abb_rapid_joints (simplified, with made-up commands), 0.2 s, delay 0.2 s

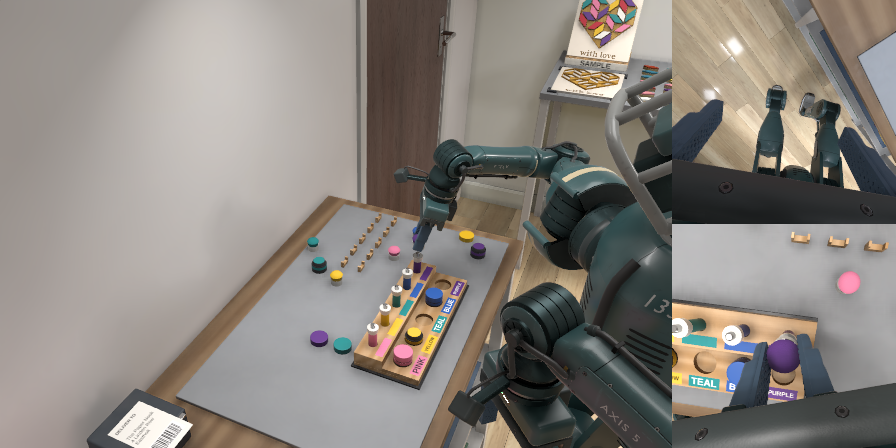R joints 113 128 -99 138 -101 93 -149, 229 -474 130, 25 -10 -96, -37 -93 0, 26. L joints 117 43 -88 111 116 -101 71, 376 153 287, 0 0 -100, 0 -100 0, 110. Torso joints 384. Base. Camera 678 528 913, -21 -80 -56, -96 27 -3
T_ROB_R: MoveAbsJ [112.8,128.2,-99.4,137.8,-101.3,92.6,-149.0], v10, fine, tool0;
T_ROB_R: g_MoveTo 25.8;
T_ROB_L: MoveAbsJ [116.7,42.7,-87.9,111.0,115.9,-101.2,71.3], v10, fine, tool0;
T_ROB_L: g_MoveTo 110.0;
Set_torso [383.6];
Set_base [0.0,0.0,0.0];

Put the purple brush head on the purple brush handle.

T_ROB_R: MoveAbsJ [112.2,128.6,-100.9,137.7,-102.6,90.8,-149.3], v40, fine, tool0;
T_ROB_R: g_MoveTo 1.1;
